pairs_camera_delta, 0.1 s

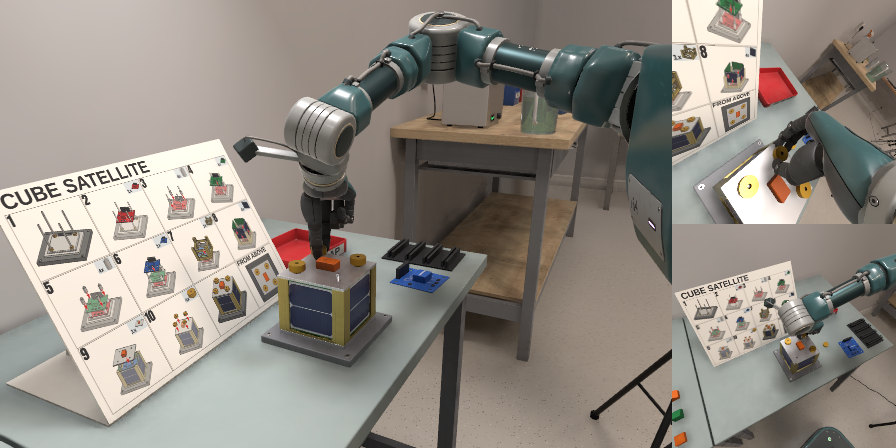R -27 36 843, 1 95 31, 6 -31 95, 17, tips 15 31 124, 24 62 125, 6 64 125, -10 40 63, -21 39 57. Base. Camera 420, -1 -95 -31

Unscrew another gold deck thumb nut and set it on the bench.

position x=+0 y=+0 z=+0 rotation rx=-0.1 ry=-2.2 rz=-0.8 grip=-15 thumb thumb_x=+1 thumb_y=+12 thumb_z=-4 index index_x=-2 index_y=-8 index_z=-2 middle middle_x=+0 middle_y=-8 middle_z=-3 ring ring_x=+0 ring_y=+0 ring_z=-3 little little_x=+1 little_y=+1 little_z=-2 | base forward=+0 left=+0 turn_left=+0.0
